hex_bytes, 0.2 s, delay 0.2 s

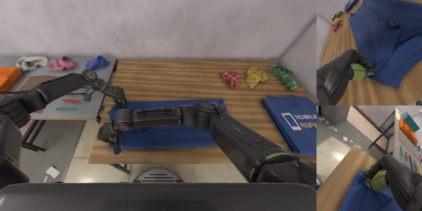R -222 582 194, 0 100 0, -100 0 0, 0, tips 15 33 124, 21 47 125, 5 46 125, -13 48 122, -27 49 109. L -221 581 411, 0 100 0, -100 0 0, 0, tips 16 -44 125, 22 -57 126, 4 -50 125, -12 -47 122, -28 -49 109. Base. Head 0 55. Camera 1382, 0 82 57, 100 0 0

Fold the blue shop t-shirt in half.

80C797728800800800FFF800800800800800800800800800800800800800800800803794727800800800FFF800800800800800800800800800800800800800800800800800800800800
